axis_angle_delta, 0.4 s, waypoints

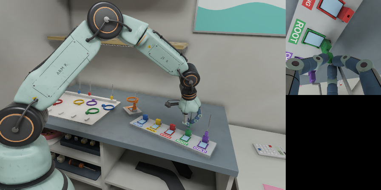R 393 -463 94, 34 -11 -93, 90 -25 36, 8, tips 0 -19 146, 8 2 143, -9 2 143. Base. Camera -365 -470 487, 89 28 -35, 31 -95 4

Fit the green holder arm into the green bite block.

position: 0.1 0.0 -0.7; rotation: 0.00 0.00 -1.00 1.5; gripper: 0.0; index: -1.1 -0.2 -0.6; middle: 0.9 -0.1 -0.5
base: 0.0 0.0 0.0
